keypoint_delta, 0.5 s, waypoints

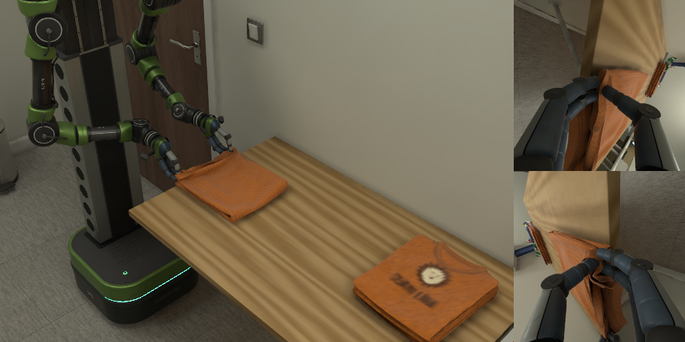R -286 1296 1808, 52 64 -56, -44 76 47, 0, tips 0 -8 143, 12 5 145, -12 5 145. L -109 1297 1971, 62 65 -45, 52 -76 -38, 3, tips 0 12 144, 12 -8 147, -12 -8 146. Base. Camera 2109, 0 58 82, 100 0 0

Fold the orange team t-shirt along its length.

R497498502513479488489521513t500485502i500517501m500516502 L499498502512480491486518509t500511502i500486501m500487501 B500500500
